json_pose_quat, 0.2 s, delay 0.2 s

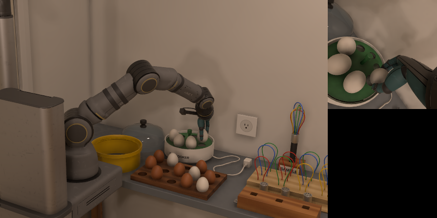R 567 -222 941, 0 0 -100, 98 22 0, 36, tips 12 14 104, 17 64 106, 3 62 105. Base. Camera -1160 -934 1701, 84 43 -33, 47 -88 3
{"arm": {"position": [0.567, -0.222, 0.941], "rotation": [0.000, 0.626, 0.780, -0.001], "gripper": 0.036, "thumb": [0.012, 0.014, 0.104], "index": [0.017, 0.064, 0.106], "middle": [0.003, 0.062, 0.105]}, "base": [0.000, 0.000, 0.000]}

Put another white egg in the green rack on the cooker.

{"arm": {"position": [0.567, -0.223, 0.921], "rotation": [0.001, 0.626, 0.780, -0.001], "gripper": 0.022, "thumb": [0.012, 0.015, 0.104], "index": [0.018, 0.063, 0.106]}}
